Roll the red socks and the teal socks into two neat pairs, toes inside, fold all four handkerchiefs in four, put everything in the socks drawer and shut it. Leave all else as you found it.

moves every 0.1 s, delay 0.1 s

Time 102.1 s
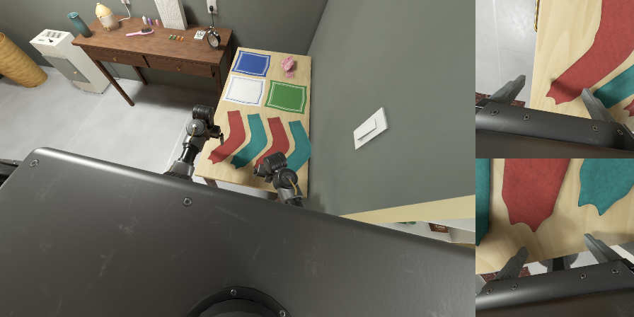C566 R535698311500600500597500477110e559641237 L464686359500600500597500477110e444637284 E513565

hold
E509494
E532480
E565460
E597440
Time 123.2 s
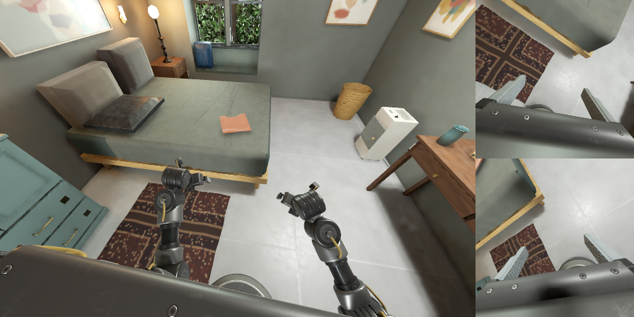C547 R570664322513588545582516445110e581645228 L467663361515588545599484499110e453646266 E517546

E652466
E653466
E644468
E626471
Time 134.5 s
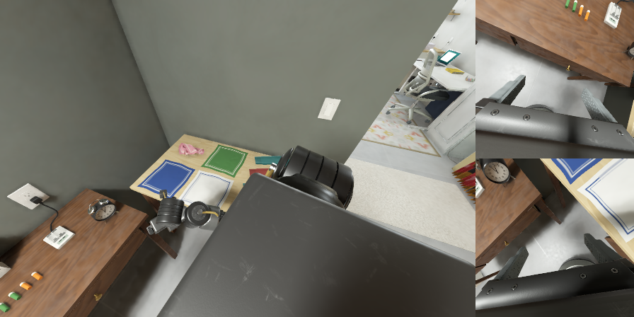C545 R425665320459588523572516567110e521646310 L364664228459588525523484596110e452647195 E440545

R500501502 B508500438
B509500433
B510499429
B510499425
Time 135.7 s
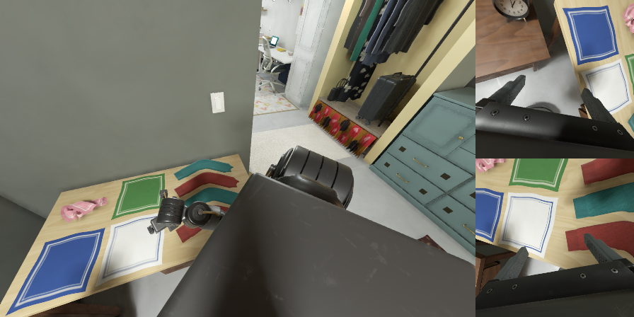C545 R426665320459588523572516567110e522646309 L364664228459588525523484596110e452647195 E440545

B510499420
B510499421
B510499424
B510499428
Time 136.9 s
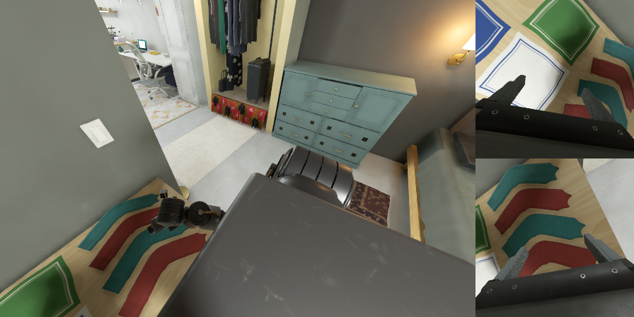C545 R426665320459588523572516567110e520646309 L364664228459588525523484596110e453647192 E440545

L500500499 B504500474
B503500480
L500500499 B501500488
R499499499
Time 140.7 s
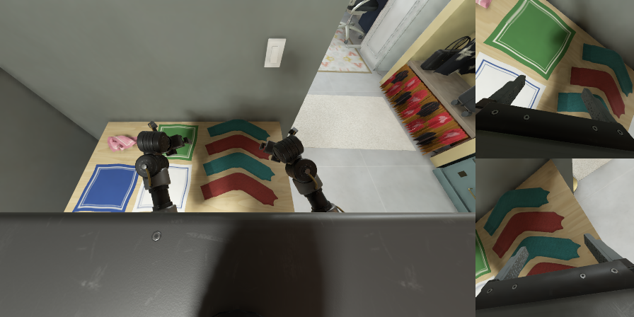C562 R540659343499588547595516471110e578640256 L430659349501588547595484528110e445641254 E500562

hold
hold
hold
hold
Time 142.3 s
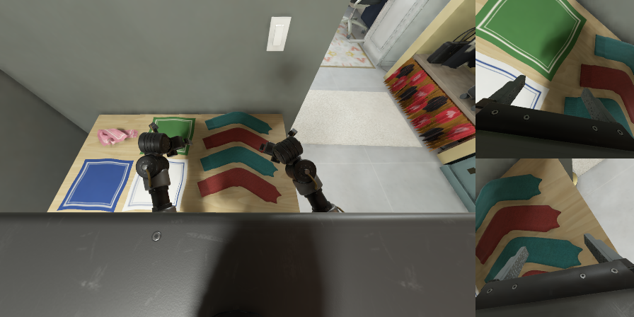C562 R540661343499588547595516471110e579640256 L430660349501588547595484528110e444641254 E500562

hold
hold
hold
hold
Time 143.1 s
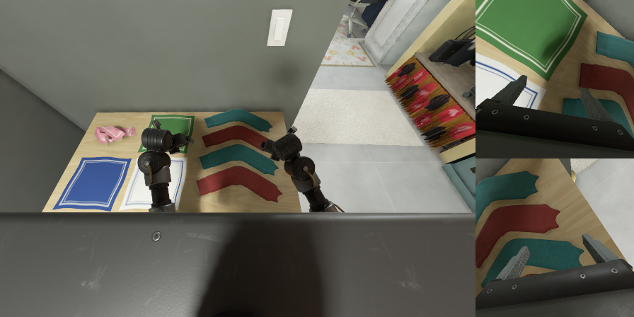C562 R539661348502591542593514466090e574640262 L436661355499590543594487530090e436641261 E500562

R496515528489509499469 L535517530489498502469
R497514526490509499500 L537515529490498502500
R498513525491509499480 L537514528490498502480
R498513525490509498500 L538514528490498502500
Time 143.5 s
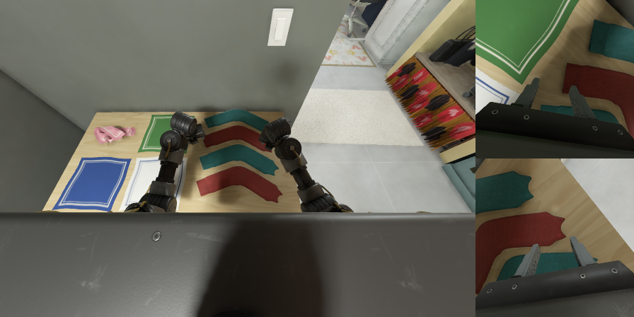C562 R538668358508596527588506452045e566635276 L451668367494596528594495535045e434634279 E500562

R497514525490508499500 L535514527491498502500
R498515517494505499500 L522515518494499501500
R499515506 L509515507
R500514498 L502514499
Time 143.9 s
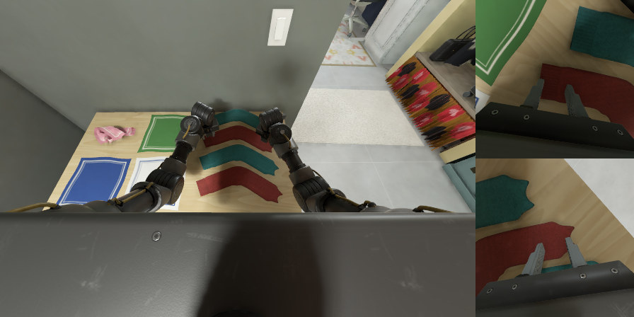C562 R537674365512598517584499445042e561631284 L461674374492598519593501537042e439627290 E500562

R499513497 L500513497
R500510499 L500511499
R500507501 L500508501
R500506501 L500505501
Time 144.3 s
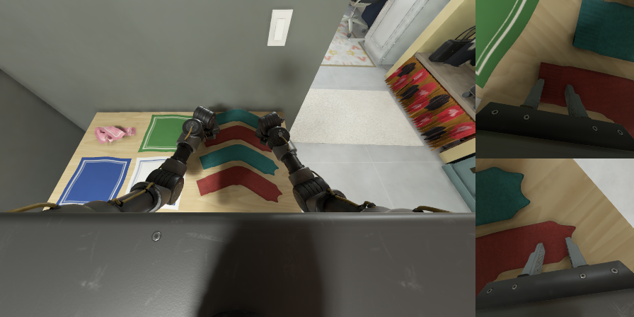C562 R537678365512598517584500445042e561631285 L461678374492598519593500537042e439627291 E500562

R500504500 L500504500
R500502499
hold
hold
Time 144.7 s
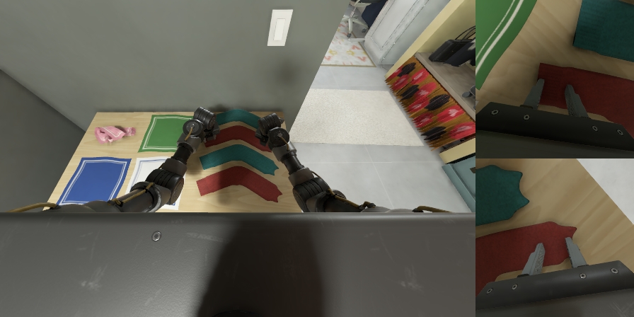C562 R537680365511598518584500445042e561631284 L461680374492598519593500537042e439627291 E500562

hold
R500501500
L500501500
R500502500 L500502500
R499502501500501500490 L501502500500500500490
R498502502 L502502501
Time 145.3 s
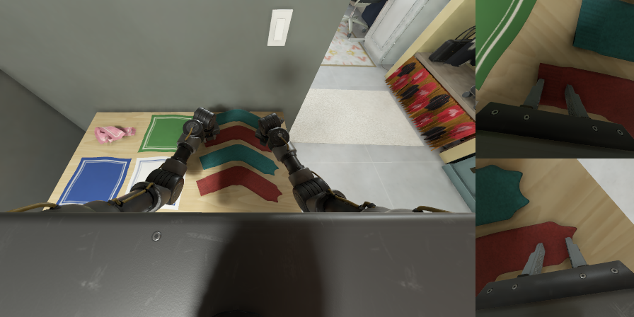C562 R537680365511598518584500445041e561631285 L461680374492598519593500537042e439627291 E500562

R496502503500500500490 L504502502500500500490
R496502503499500500490 L505502502500500500490
R495502503499500500490 L506502502500500500490
R495502503500500500490 L506502503500500500490
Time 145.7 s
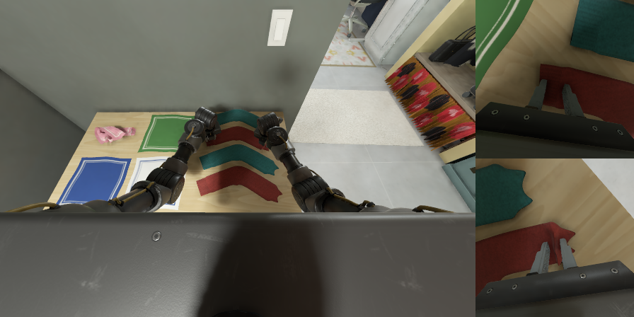C562 R536680367511598517583500445021e560630286 L462680375492598520593500537032e439627292 E500562

R495502503500500500490 L506502503500500500490
R496502503500500500495 L506502502
R497502503 L505502502
R499502502500500500503 L503502501499500499490
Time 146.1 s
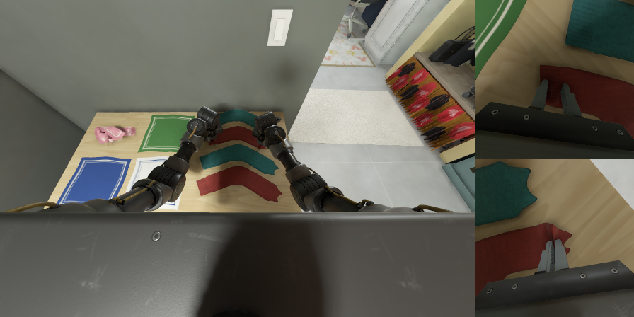C562 R534680368511598517583500445005e559630287 L465680376492598520593500537022e440626293 E500562

L501502501500500499490
L500502500500500500492
R500502501500500500495 L500502500500500500494
hold
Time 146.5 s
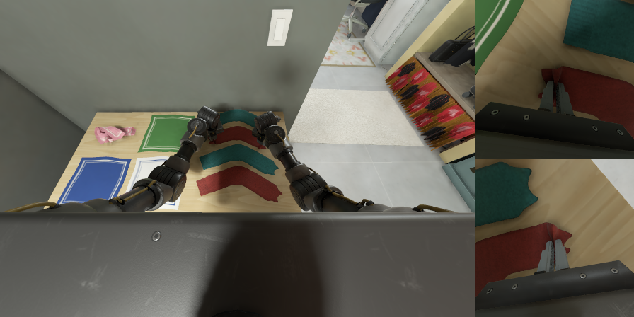C562 R534680368511598517583500445006e559629288 L465680376492598520593500537004e441626293 E500562

hold
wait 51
R500501500 L499501501
R500495500e500493500 L499495501e499492501
R500487500e500484500 L500487500e499484501
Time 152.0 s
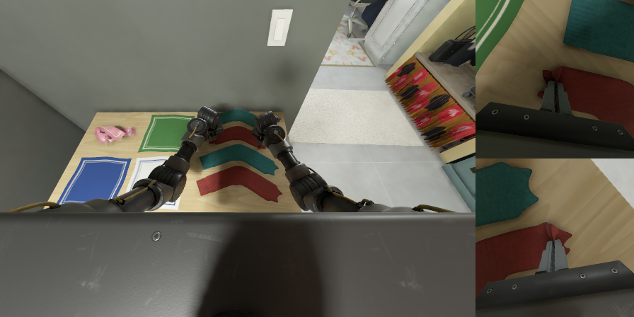C562 R534680368511598517583500445004e559629287 L465680376493598520593500537004e441626293 E500562

R500478501e500478500 L500478500e500478500
R500473500e500477501 L500473499e501478500
R500473499e501478500 L500473499e501478500
R500476500e501478500 L500476500e500478501
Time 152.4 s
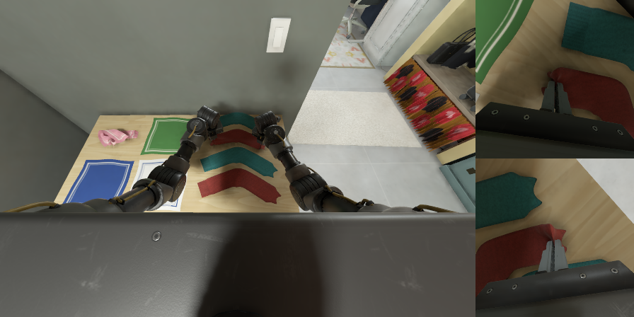C562 R534679368511598517583500445004e559628287 L465679376493598519593500537004e441625293 E500562

R500479500e500478500 L500479501e500478501
R500479500e500479500 L500479501e500478501
R500479500e500479500 L500479500e500479500
R500479500e500479500 L500479499e500479500
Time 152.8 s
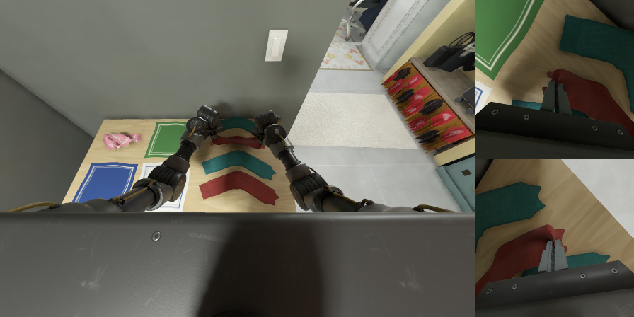C562 R534678368511598517583500445004e559628287 L465679376493598519593500537004e441624293 E500562

R500480500e500479500 L500480499e500479500
R500483500e500479499 L500483500e500479500
R500490500e500484499 L500490500e500483500
hold
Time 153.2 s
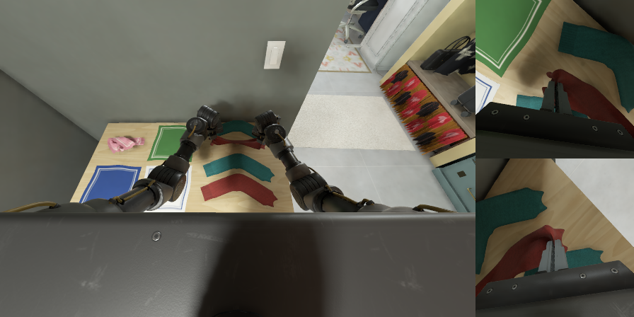C562 R534679368511598517583500445004e559629287 L465680376493598519593500537004e441625293 E500562

hold
hold
hold
hold
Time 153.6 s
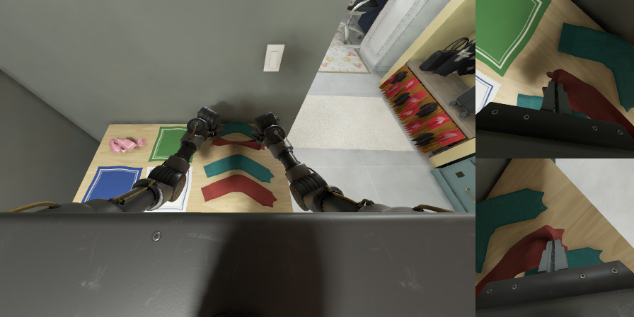C562 R534680368511598517583500445004e559629287 L465680376493598519593500537004e441626293 E500562

hold
hold
R501494492502499501500 L500494492501500499500
R501488483504499503500 L500488484503501498500
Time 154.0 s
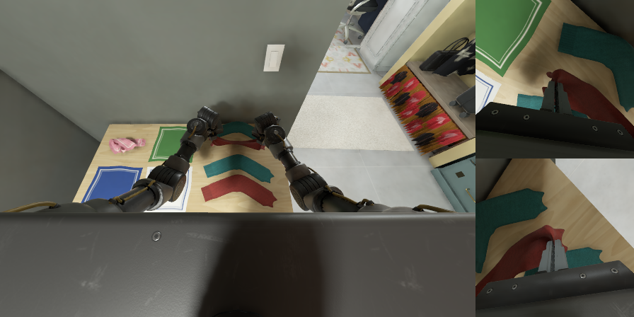C562 R534680367511598518583500445004e559629287 L465680375493598520593499537004e441626293 E500562

R501484478505499504500 L500484478504501498500
R501483478505499504500 L501483477504501498500
R500485479505500503500 L500485479504500498500
R501487480504500503500 L500487480503500498500
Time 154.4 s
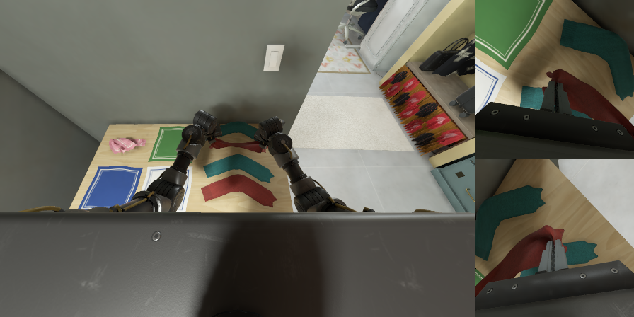C562 R534673358505597526584510446003e563636275 L465673366496597526593494536004e438633282 E500562

R501492476 L500492476502500498500
R500497470 L500497470
R500500466 L500500466
R500500465 L501500465
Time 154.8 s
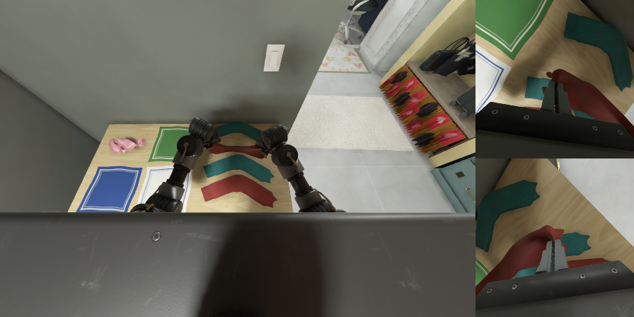C562 R534671346503596528584512447003e568639265 L465671354498596528593491536004e436638270 E500562

R500500466 L501500466
R500501469 L500501469
R500501480 L500501481
hold
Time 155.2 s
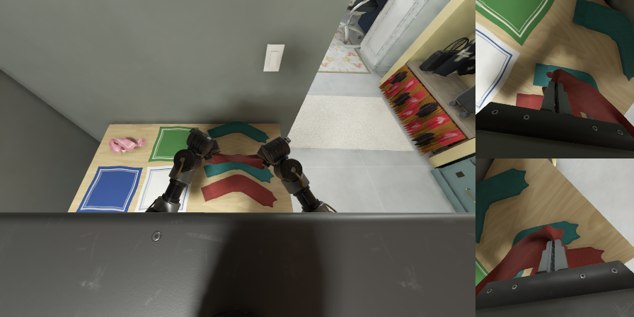C562 R534671334503596528584512447003e573641257 L465671342498596528593491536004e433641261 E500562

L500500500
hold
hold
hold
